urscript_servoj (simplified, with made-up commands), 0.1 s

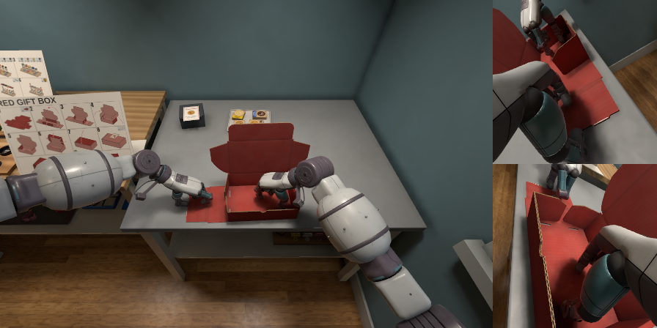R joints 20 24 -24 104 46 -72 -30, 571 -89 23, 1 0 -100, 53 85 0, 37, tips 21 18 153, 21 98 154, 8 54 93. L joints 63 53 -89 91 111 -42 -71, 570 193 1, 1 -7 -100, -6 100 -7, 28, tips 24 -24 133, 25 -90 135, 8 -54 93. Torso joints 570. Base. Head 0 48. Camera 100 1 748, 67 0 -74, 0 -100 0
right: servoj([0.3522, 0.4176, -0.4265, 1.8109, 0.8014, -1.2639, -0.5174])
right: rq_move(175)
right: set_thumb([0.021, 0.018, 0.153])
right: set_index([0.021, 0.098, 0.154])
right: set_middle([0.008, 0.054, 0.093])
left: servoj([1.1026, 0.9165, -1.5454, 1.5802, 1.9420, -0.7365, -1.2368])
left: rq_move(196)
left: set_thumb([0.024, -0.024, 0.133])
left: set_index([0.025, -0.090, 0.135])
left: set_middle([0.008, -0.054, 0.093])
set_torso([0.570])
set_base([0.000, 0.000, 0.0000])
set_head([-0.0014, 0.8386])

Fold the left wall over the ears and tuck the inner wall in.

right: servoj([0.3539, 0.4149, -0.4311, 1.8001, 0.7925, -1.2613, -0.5187])
right: rq_move(166)
right: set_thumb([0.024, 0.016, 0.153])
right: set_index([0.021, 0.103, 0.154])
right: set_middle([0.008, 0.055, 0.093])
left: servoj([1.0344, 0.9276, -1.4541, 1.5539, 2.0876, -0.7624, -1.3950])
left: rq_move(199)
left: set_thumb([0.024, -0.025, 0.133])
left: set_index([0.025, -0.091, 0.135])
left: set_middle([0.008, -0.054, 0.092])
set_torso([0.568])
set_base([0.000, 0.000, -0.0002])
